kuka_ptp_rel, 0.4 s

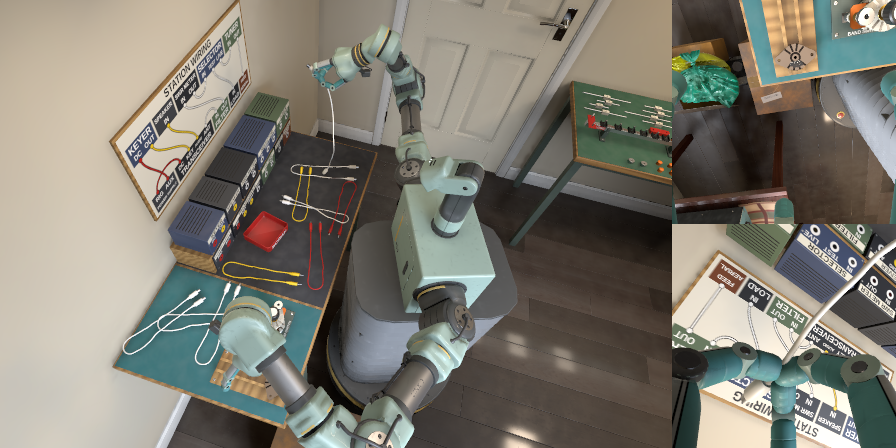R joints 61 97 1 121 142 -136 -2, 313 -524 435, 71 -26 -65, 29 95 -6, 0, tips 0 -10 132, 0 1 132, -9 5 132. L joints 121 48 -93 97 -118 136 -90, 458 280 310, 0 0 -100, 0 -100 0, 142, tips 0 82 147, 71 -41 147, -71 -41 147. Torso joints 260. Base. Camera 359 513 1190, -8 -56 -83, -100 6 5

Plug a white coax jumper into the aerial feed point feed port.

R: PTP_REL {A1 15.05, A2 6.94, A3 -29.21, A4 -2.89, A5 -11.34, A6 17.47, A7 -18.15}
R: GRIP(2.4)
R: SET_thumb({thumb_x 0.0, thumb_y -4.0, thumb_z 3.0})
R: SET_index({index_x 4.0, index_y 3.0, index_z 6.0})
R: SET_middle({middle_x -4.0, middle_y 2.9, middle_z 6.1})
L: PTP_REL {A1 -0.03, A2 -0.09, A3 0.02, A4 -0.01, A5 -0.01, A6 0.00, A7 0.08}
